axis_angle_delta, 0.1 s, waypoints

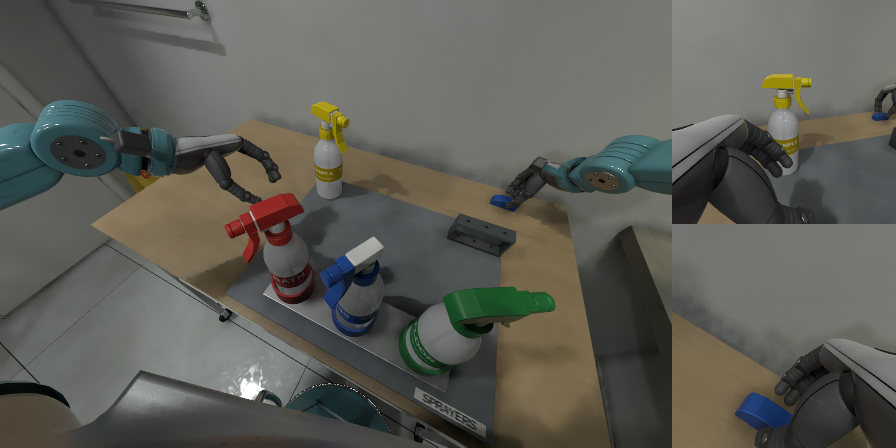R 672 -345 854, 7 20 -98, 95 -32 0, 38, tips 15 20 125, 21 74 125, 4 72 126. L 454 201 984, -4 -65 -76, -99 15 -8, 47, tips 15 -16 124, 21 -78 126, 4 -78 126. Base. Camera 183 15 1259, 61 12 -78, 20 -98 0

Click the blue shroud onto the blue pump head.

right position: 0.1 0.1 -1.1; rotation: -0.33 0.94 -0.06 0.4; gripper: 3.0; thumb: 0.0 0.5 0.0; index: 0.0 -0.5 0.0; middle: 0.0 -0.6 -0.1
left position: 0.0 0.0 0.0; rotation: -0.90 0.27 -0.33 0.1; gripper: 4.8; thumb: 0.0 0.0 0.0; middle: 0.0 0.0 0.0
base: -0.1 0.0 0.0
